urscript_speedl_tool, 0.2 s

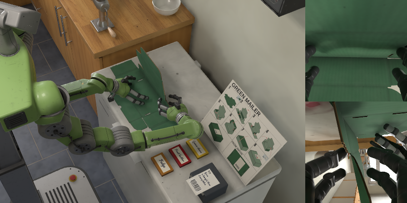R 98 1539 1205, -40 35 85, -91 -4 -42, 28, tips 19 -20 146, 18 24 147, -18 24 147, -18 -25 147. L -35 1594 1314, 69 63 37, -47 0 88, 119, tips 18 68 147, 18 -68 146, -18 -68 146, -18 68 146. Base. Camera 1623, 2 79 62, 100 -2 0

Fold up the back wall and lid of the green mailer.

speedl(in_tool([0.061, -0.077, -0.122, 0.11, 0.07, 1.05]), a=5) # right
rq_move(197) # right
set_thumb([0.000, -0.005, 0.002]) # right
set_index([0.000, 0.000, 0.000]) # right
set_middle([0.000, 0.000, 0.000]) # right
set_ring([0.000, 0.000, 0.000]) # right
speedl(in_tool([0.000, 0.000, 0.000, 0.00, 0.00, 0.00]), a=5) # left
rq_move(45) # left
set_thumb([0.000, 0.000, 0.000]) # left
set_index([0.000, 0.000, 0.000]) # left
set_middle([0.000, 0.000, 0.000]) # left
set_ring([0.000, 0.000, 0.000]) # left
set_base([0.000, 0.000, 0.00])
